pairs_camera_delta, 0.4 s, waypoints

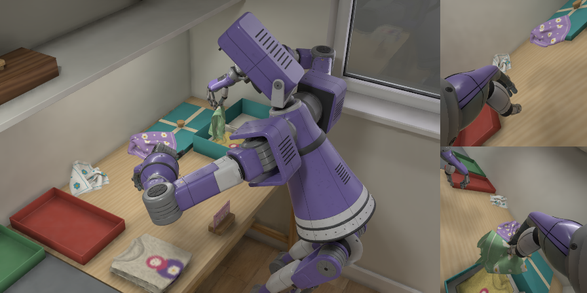R -16 -160 2115, -10 83 55, -99 -7 -7, 0, tips 14 35 125, 21 49 125, 6 50 127, -13 47 122. L -251 145 1898, 0 83 56, 74 37 -56, 26, tips 15 -26 124, 21 -68 125, 4 -67 125, -13 -68 122. Base. Camera 1281, 0 -83 -55

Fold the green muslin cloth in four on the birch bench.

R: position x=+65 y=-35 z=+52 rotation rx=-0.1 ry=+11.7 rz=+7.5 thumb thumb_x=+5 thumb_y=+36 thumb_z=-17 index index_x=-2 index_y=-20 index_z=-9 middle middle_x=-1 middle_y=-13 middle_z=-7 ring ring_x=+0 ring_y=+1 ring_z=+0 | L: position x=+0 y=+0 z=+0 rotation rx=+0.0 ry=+0.0 rz=+0.0 grip=+1 thumb thumb_x=+0 thumb_y=+0 thumb_z=+0 index index_x=+0 index_y=+0 index_z=+0 middle middle_x=-1 middle_y=-1 middle_z=+0 ring ring_x=+0 ring_y=+0 ring_z=+0 | base forward=+0 left=+0 turn_left=+0.0
